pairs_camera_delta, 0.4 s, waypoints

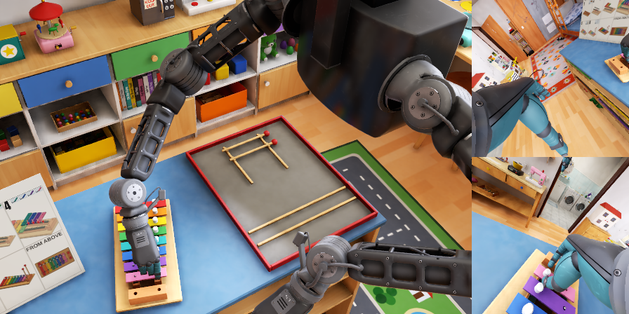R -208 293 1274, 8 72 69, 30 65 -70, 12, tips 15 27 124, 15 65 125, 7 43 66, -10 41 61. L 68 346 973, -1 71 71, 86 -35 36, 96, tips 15 12 123, 21 -106 124, 4 -106 125, -13 -107 122. Camera 1171, 1 -71 -71

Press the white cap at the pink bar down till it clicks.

R: position x=+0 y=-1 z=-1 grip=-1 thumb thumb_x=+0 thumb_y=+1 thumb_z=+0 index index_x=+0 index_y=+0 index_z=+0 middle middle_x=-1 middle_y=+0 middle_z=+7 ring ring_x=+0 ring_y=-1 ring_z=+5 | L: position x=+0 y=+0 z=+0
